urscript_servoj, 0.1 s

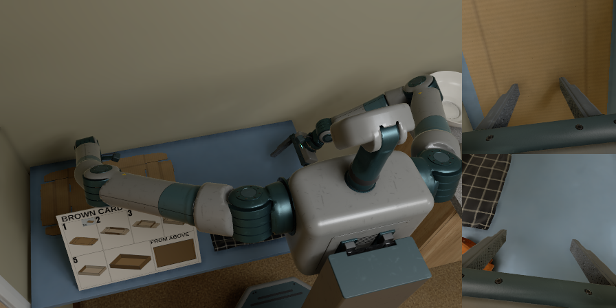R joints 73 32 -122 101 -108 20 -17, 504 -36 57, 3 57 -82, 100 0 3, 128. L joints 62 56 -97 51 98 -56 -95, 585 641 32, 0 0 -100, -100 -2 0, 80. Torso joints 890. Base. Camera -386 438 1550, 55 -17 -82, -24 -97 4
servoj([1.2690, 0.5617, -2.1214, 1.7617, -1.8794, 0.3562, -0.2911]) # right
rq_move(0) # right
servoj([1.0806, 0.9782, -1.6972, 0.8877, 1.7091, -0.9799, -1.6645]) # left
rq_move(95) # left
set_torso([0.890])
set_base([0.000, 0.000, 0.0000])

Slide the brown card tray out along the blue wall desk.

servoj([1.2699, 0.5623, -2.1251, 1.7598, -1.8634, 0.3462, -0.3053]) # right
servoj([1.0801, 0.9727, -1.6995, 0.8724, 1.7152, -0.9832, -1.6921]) # left
set_base([0.000, 0.000, -0.0001])
